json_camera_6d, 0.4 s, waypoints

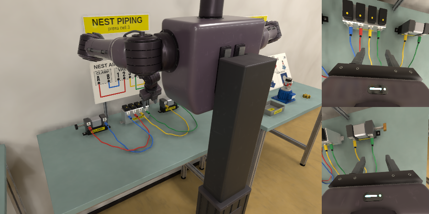R 185 -91 1373, -35 70 63, 83 -9 55, 60. L -63 -19 1230, -9 61 79, 84 -38 39, 60. Base. Camera 702, 1 -89 -46
{"right": {"position": [0.185, -0.091, 1.373], "rotation": [-0.436, -0.714, 0.548, 0.831, -0.086, 0.549], "gripper": 0.060}, "left": {"position": [-0.063, -0.019, 1.230], "rotation": [-0.539, -0.693, 0.478, 0.838, -0.381, 0.391], "gripper": 0.060}, "base": [0.000, 0.000, 0.000]}

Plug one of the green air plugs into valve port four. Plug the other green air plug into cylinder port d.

{"right": {"position": [0.217, -0.103, 1.340], "rotation": [-0.451, -0.722, 0.525, 0.838, -0.140, 0.528], "gripper": 0.060}, "left": {"position": [-0.055, -0.024, 1.183], "rotation": [-0.520, -0.709, 0.476, 0.841, -0.329, 0.430], "gripper": 0.060}, "base": [0.001, 0.000, 0.001]}
